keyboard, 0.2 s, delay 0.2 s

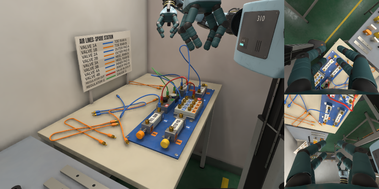R 119 67 881, -12 76 -63, 98 0 -19, 26, tips 18 -21 131, 19 21 131, -19 21 131, -19 -21 131. L 151 61 450, 5 95 -31, -98 0 -17, 26, tips 19 21 131, 19 -21 131, -19 -21 131, -19 21 131. Base. Camera 495, -1 40 92, 100 2 0

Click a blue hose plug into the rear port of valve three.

B 0 3 -1.8
